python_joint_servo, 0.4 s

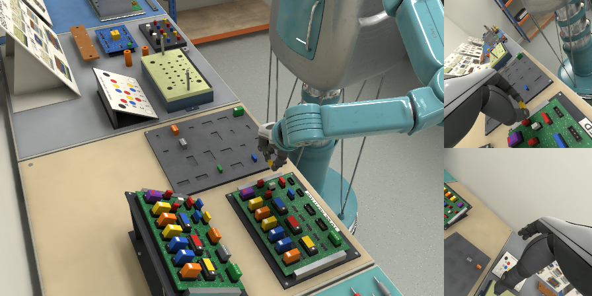R joints 122 2 -87 89 -101 92 -94, 467 69 393, 0 0 -100, 100 0 0, 96, tips 15 -12 123, 21 106 124, 4 106 125. L joints 28 67 -33 99 104 -71 -75, 384 326 76, 0 -3 -100, -3 100 -3, 6, tips 15 -31 124, 16 -60 125, 7 -44 63. Torso joints 331. Base. Camera 806 944 780, -32 -67 -67, -91 42 1
right.servo_j([2.138, 0.033, -1.524, 1.548, -1.757, 1.606, -1.634])
right.gripper.move(0.096)
right.move_thumb(0.015, -0.012, 0.123)
right.move_index(0.021, 0.106, 0.124)
right.move_middle(0.004, 0.106, 0.125)
left.servo_j([0.482, 1.170, -0.577, 1.736, 1.824, -1.245, -1.312])
left.gripper.move(0.006)
left.move_thumb(0.015, -0.031, 0.124)
left.move_index(0.016, -0.060, 0.125)
left.move_middle(0.007, -0.044, 0.063)
torso.move(0.331)
base.move(0.000, 0.000, 0.000)

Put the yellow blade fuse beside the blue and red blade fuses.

right.servo_j([2.138, 0.033, -1.524, 1.547, -1.758, 1.606, -1.635])
left.servo_j([0.223, 1.369, -0.494, 1.687, 2.047, -1.147, -1.601])
left.gripper.move(0.000)
left.move_thumb(0.016, -0.042, 0.121)
left.move_index(0.017, -0.048, 0.121)
left.move_middle(0.007, -0.045, 0.063)
